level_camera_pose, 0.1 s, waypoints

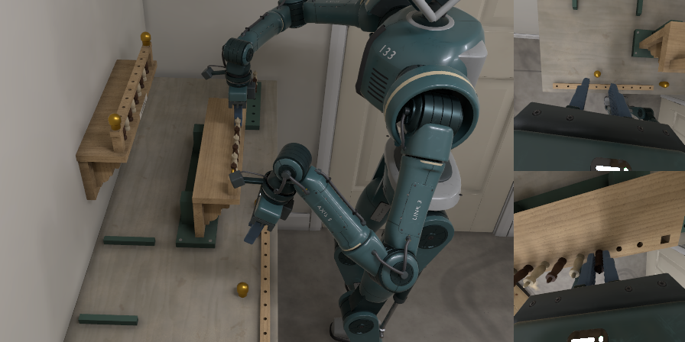R -35 907 1299, 0 100 0, 2 0 100, 14. L 6 870 841, -35 94 6, 20 1 98, 36. Base. Camera 1094, 1 64 77, 100 -2 0
R491727575500600500502500600014 L502718460465594506520501598036 B500500500

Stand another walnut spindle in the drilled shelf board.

R491727575499600500503500600026 L501718460465593507520501598036
